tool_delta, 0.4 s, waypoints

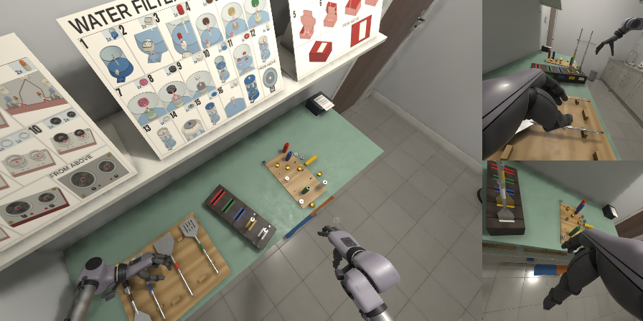R 331 779 9, 2 98 -21, -14 21 97, 96, tips 15 -12 123, 26 105 124, 5 106 125, -16 106 122, -40 102 103. L -305 867 -76, 70 62 -34, -53 14 -83, 27, tips 15 -26 124, 22 -68 125, 5 -67 126, -11 -40 66, -27 -38 59. Base. Camera 992, 0 90 44, 100 0 0

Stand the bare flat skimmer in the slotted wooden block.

R500500500500500500500 L465552477483449515501t501501500i500500500m500500499r500500500l500500500 B500500500
